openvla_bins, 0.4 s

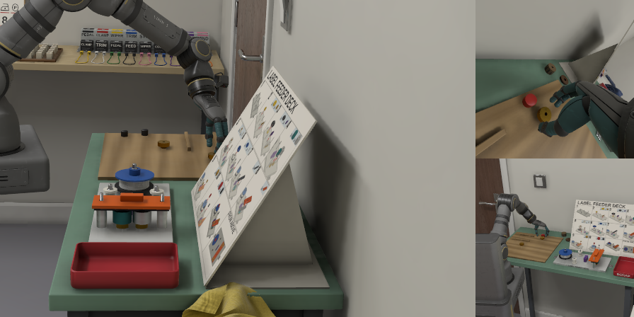R -52 -29 1781, -5 95 30, 43 29 -85, 42, tips 13 12 105, 20 66 106, 5 67 106. Base. Camera 541, 5 -95 -29

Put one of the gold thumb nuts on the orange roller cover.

127 138 131 128 128 128 77 128 136 128 128 120 128 128 120 128 128 128 128
